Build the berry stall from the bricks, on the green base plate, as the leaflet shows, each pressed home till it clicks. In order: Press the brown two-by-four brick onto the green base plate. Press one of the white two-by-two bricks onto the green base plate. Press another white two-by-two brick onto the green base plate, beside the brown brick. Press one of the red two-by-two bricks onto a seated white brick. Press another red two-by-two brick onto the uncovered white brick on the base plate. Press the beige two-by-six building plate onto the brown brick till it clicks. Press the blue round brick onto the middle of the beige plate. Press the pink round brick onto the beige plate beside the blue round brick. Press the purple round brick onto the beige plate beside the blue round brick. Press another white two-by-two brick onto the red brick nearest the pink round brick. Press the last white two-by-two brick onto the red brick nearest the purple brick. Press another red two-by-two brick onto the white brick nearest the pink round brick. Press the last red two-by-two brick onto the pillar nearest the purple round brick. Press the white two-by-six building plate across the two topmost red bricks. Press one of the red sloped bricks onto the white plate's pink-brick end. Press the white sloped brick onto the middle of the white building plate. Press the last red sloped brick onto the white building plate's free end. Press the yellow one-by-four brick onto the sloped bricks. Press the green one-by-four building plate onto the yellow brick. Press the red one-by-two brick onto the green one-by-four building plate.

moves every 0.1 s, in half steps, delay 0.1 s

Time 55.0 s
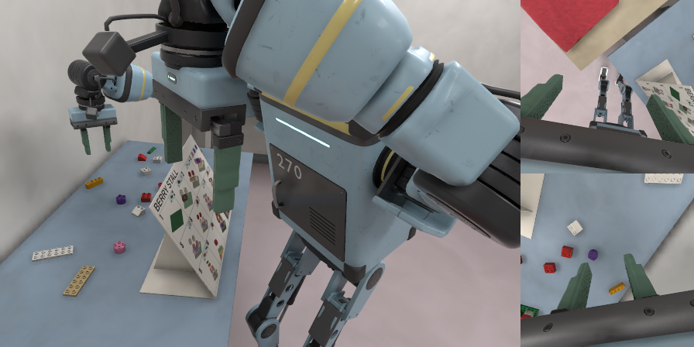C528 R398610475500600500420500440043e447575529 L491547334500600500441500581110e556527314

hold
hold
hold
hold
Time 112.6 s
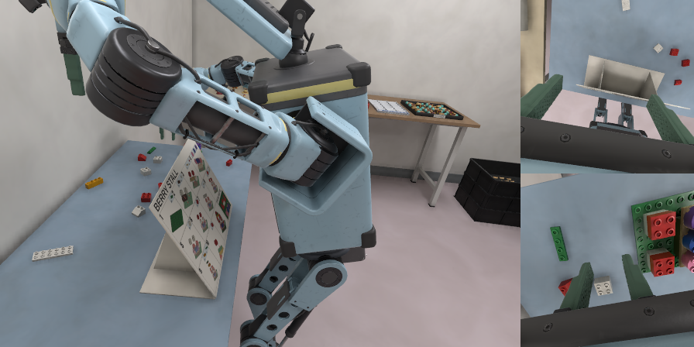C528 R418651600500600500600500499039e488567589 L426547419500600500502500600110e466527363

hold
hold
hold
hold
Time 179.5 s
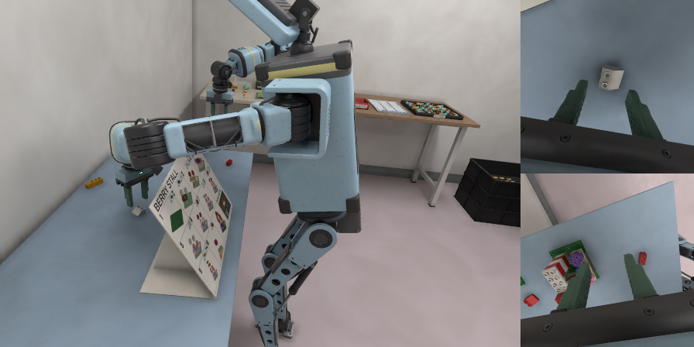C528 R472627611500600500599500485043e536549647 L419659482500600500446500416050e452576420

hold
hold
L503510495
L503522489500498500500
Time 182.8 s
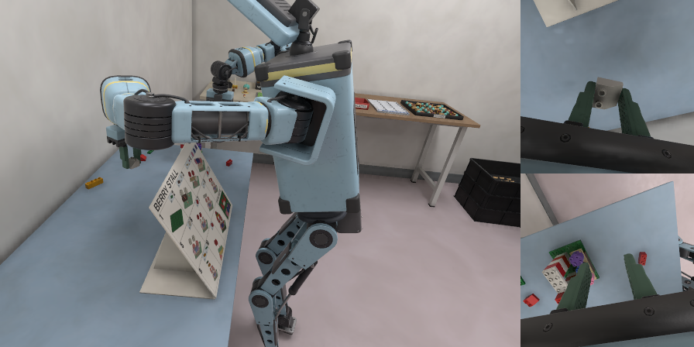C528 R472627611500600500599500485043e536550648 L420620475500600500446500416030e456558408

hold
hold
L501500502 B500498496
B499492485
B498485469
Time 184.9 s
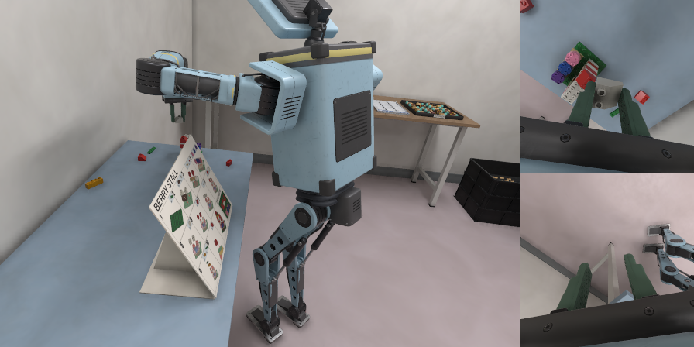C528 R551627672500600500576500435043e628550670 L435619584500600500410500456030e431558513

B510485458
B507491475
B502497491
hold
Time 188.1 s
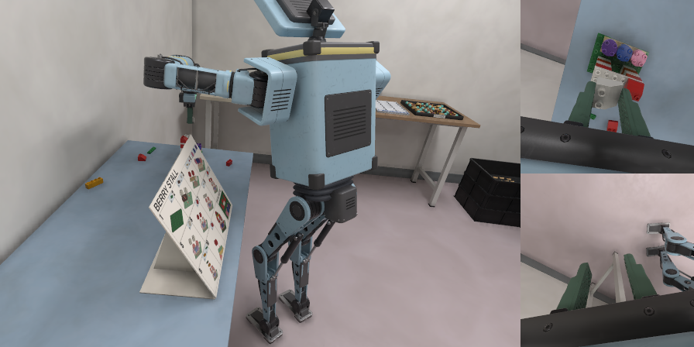C528 R567627679500600500569500427043e640550669 L440630601500600500518500402030e430562527

L498510496500462500500
L498510496500464500500
L498510496500464500500e500498500
L498510499500462500500
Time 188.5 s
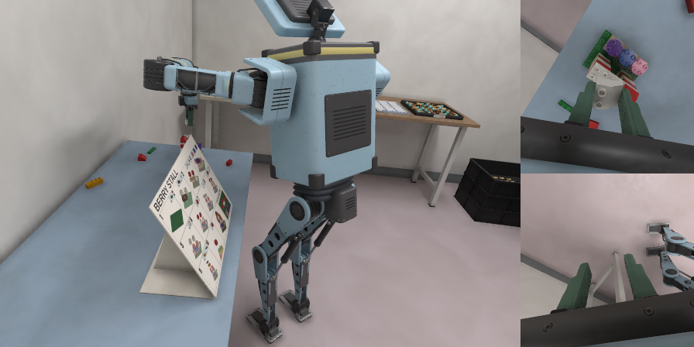C528 R567627679500600500569500427043e640550669 L439632601500600500545500411030e430563526

L498508499500462500500
L498508499500462500500
L497508498500462500500
L498508496500462500500
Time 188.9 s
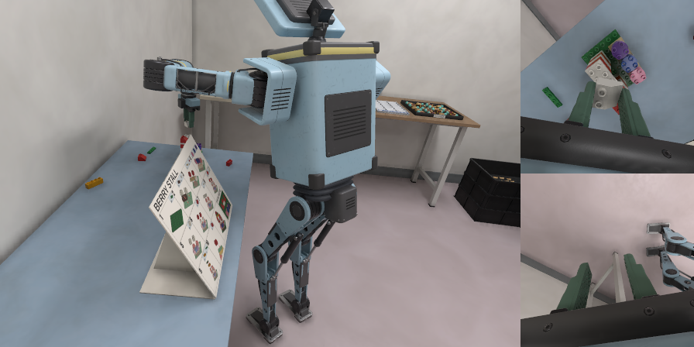C528 R567627679500600500569500427043e640550669 L439634600500600500569500428030e429564526

L499508497500462500500
L499508497500462500500
L498506499500462500500e501498498
L498506499500462500500
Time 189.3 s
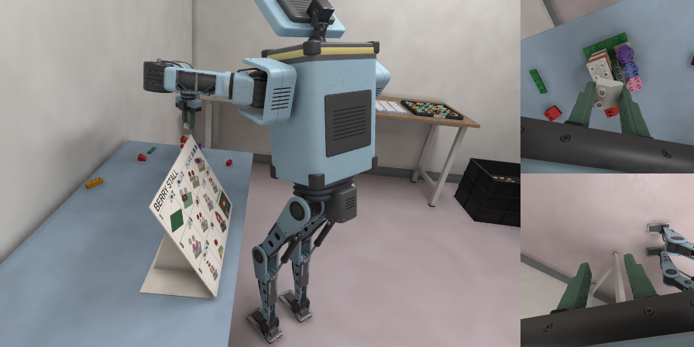C528 R567627679500600500569500427043e640550669 L439635600500600500587500451030e429565526

L498504499500462500500
L499508497500464500500
L498504499500462500500
L499504497501464498500
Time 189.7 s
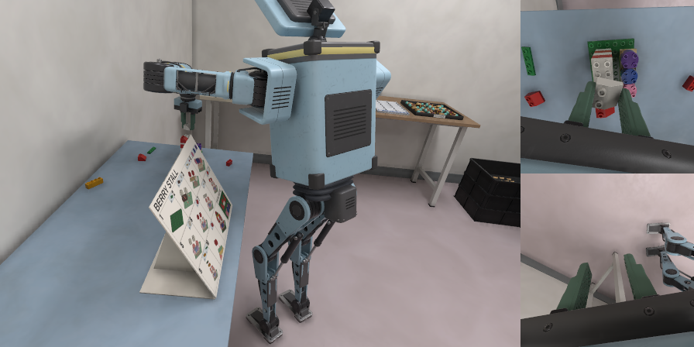C528 R567627679500600500569500427043e640549669 L438637599500600500597500478030e430566526

L498504499500470500500
L498504499500476500500e499496502
L500502500500486500500
hold
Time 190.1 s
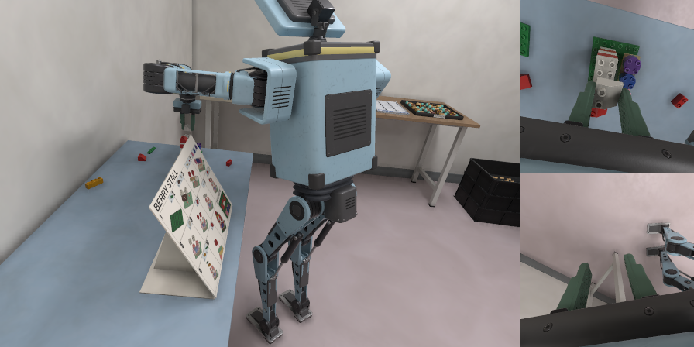C528 R567627679500600500569500427043e640550669 L438638599500600500600500499030e429565525

hold
hold
L495506487
L491512474
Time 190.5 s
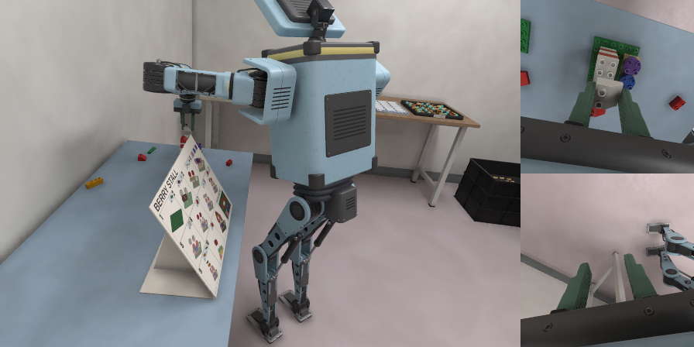C528 R567627679500600500569500427043e640550669 L438637599500600500600500500030e429565524

L492510480
hold
hold
hold
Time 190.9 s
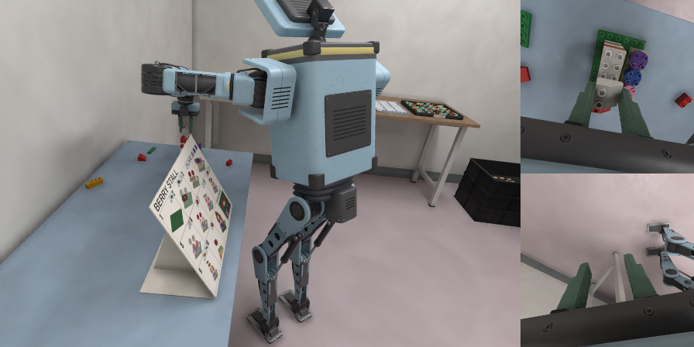C528 R567627679500600500569500427043e640550669 L437639595500600500600500500030e429566522

L500506500
L500512500502500501500
L500520500
L500522500
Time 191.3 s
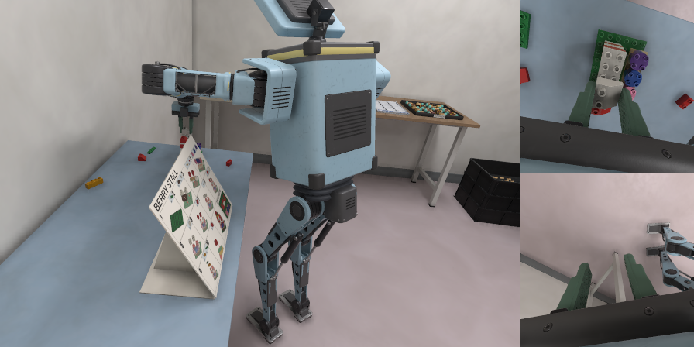C528 R567627679500600500569500427043e640550669 L437641595500600500600500499030e429567522

L501520498
L499516497
L499514497
L500512500
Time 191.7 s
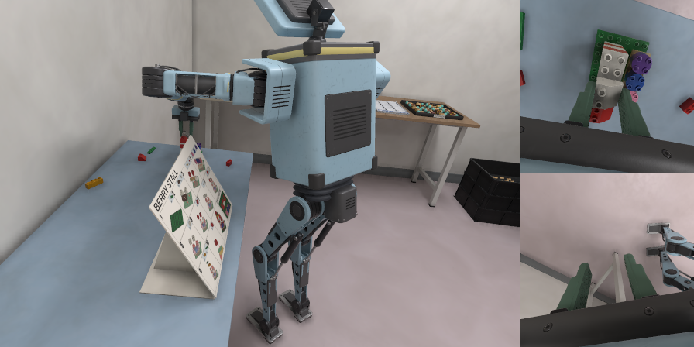C528 R567627679500600500569500427043e640550669 L437645595500600500600500499030e429569522

L502512501
L500514500
L500518500
L500518500
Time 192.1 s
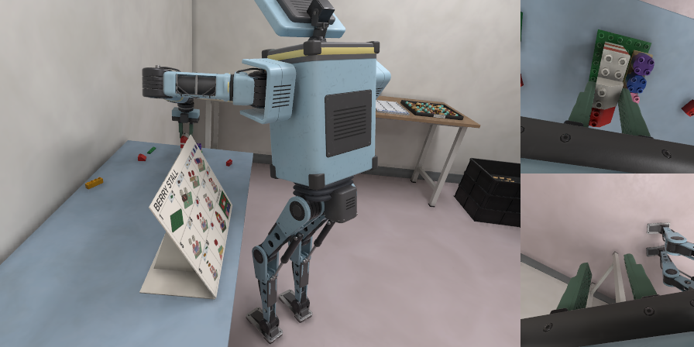C528 R568627679500600500569500427043e640550669 L437647595499600501600501500030e429570523

L500516500
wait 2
L500508500
L500502500500500500511
L500500500
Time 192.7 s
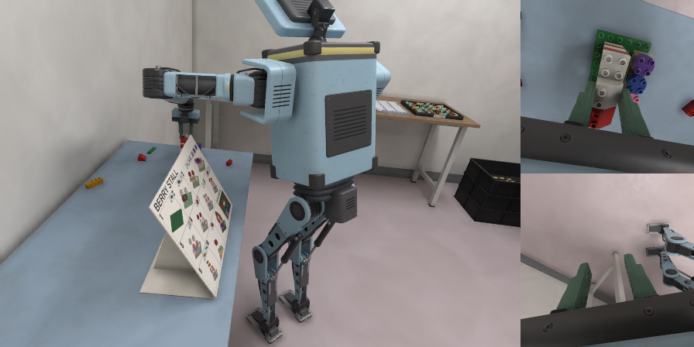C528 R567627679500600500569500427043e640550669 L437647595500600500600500500030e429570523

hold
hold
L500496500
L500480500
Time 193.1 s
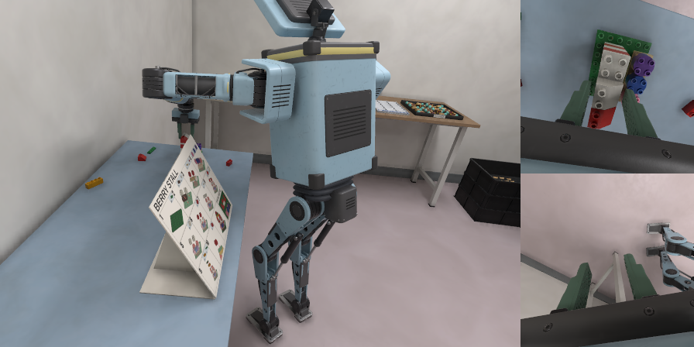C528 R567627679500600500569500427043e640550669 L437647595500600500600500500041e429570523

L500464500e499478494
L500466500
L497474498
L478466492500498500500
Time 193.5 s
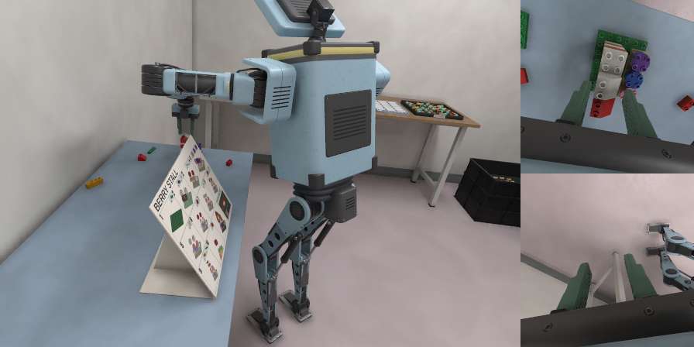C528 R567627679500600500569500427043e640550669 L437640595500600500600500500041e429566521

L453458484500496500508
L425476475500494500500
L408502468500492500500
L400526465498492499500
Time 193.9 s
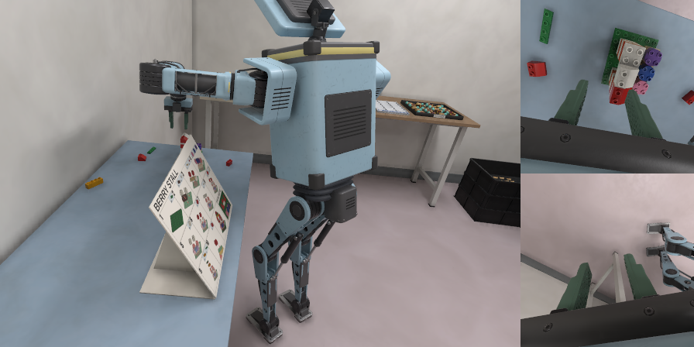C528 R567627679500600500569500427043e640550669 L425634591500600501600500503049e429565515

L403540468500492500500e500510493
L409552469499492502500
L416560471499494502500
L426570473500494500500
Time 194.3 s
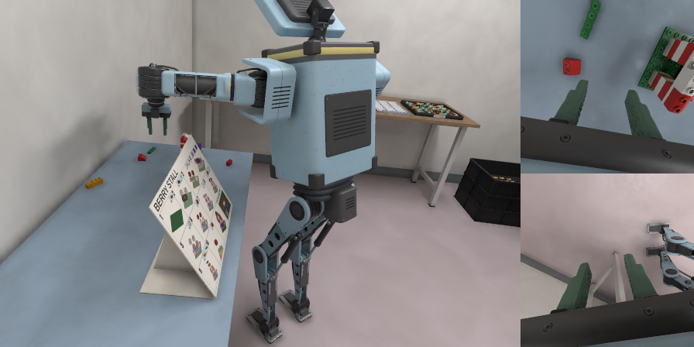C528 R567627679500600500569500427043e640550669 L404644584500600500600500509049e429569516

L439572480502492501500
L460564487501492503500
L479552495
L493528500
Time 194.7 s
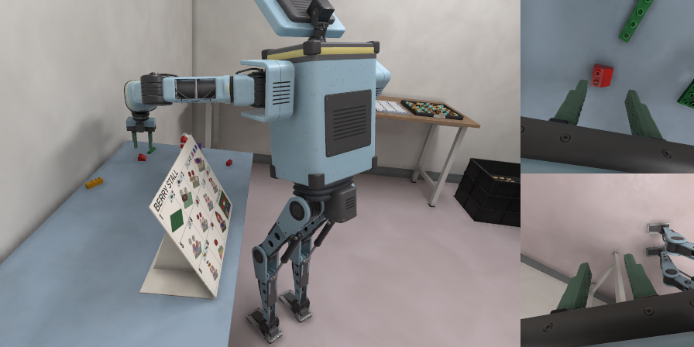C528 R567627679500600500569500427043e640550669 L393658580500600500599500514049e430576520

L498508499500498500500
L500500500
L500500500500500500500
L502504501
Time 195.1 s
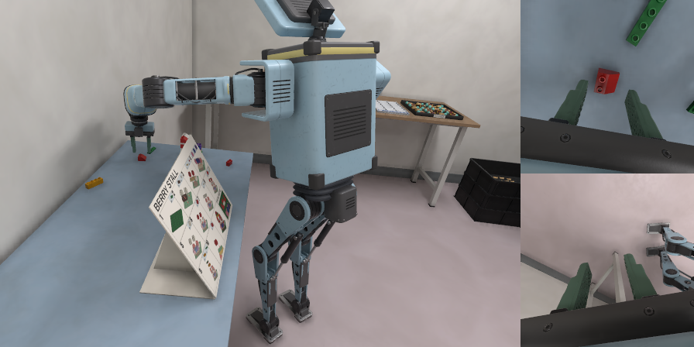C528 R567627679500600500569500427043e640549669 L392660580500600500599500515049e430577520

L500520500
L498536499
L498538499e503512514
L498530499500498500500
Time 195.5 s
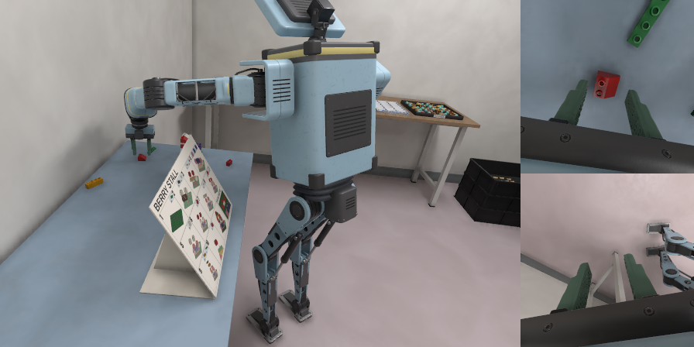C528 R567627679500600500569500427043e640550669 L392666580500600500599500515049e430579522

L499518502
L502510501
hold
hold
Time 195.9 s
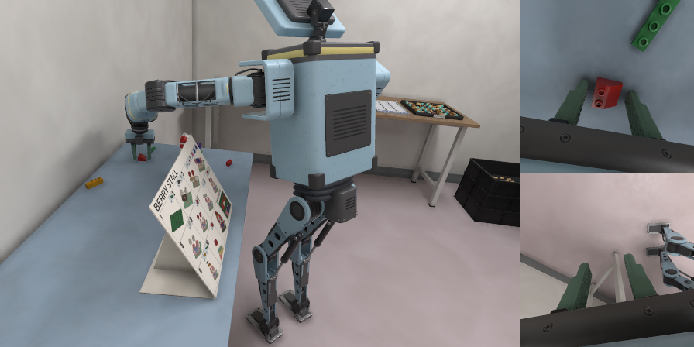C528 R567627679500600500569500427043e640550669 L392669580500600500599500516049e431580523

L498500499500500500460
L498500499500500500460
L500500500500500500460
L500500500500500500467
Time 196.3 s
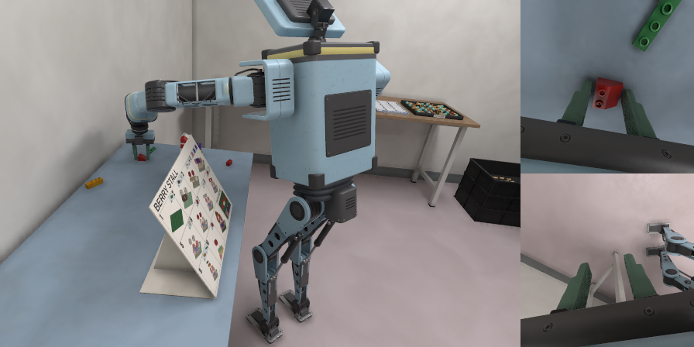C528 R567627679500600500569500427043e640550669 L392669580500600500599500516031e431580523

hold
hold
L500490500
L503474499
L511452505500502500500
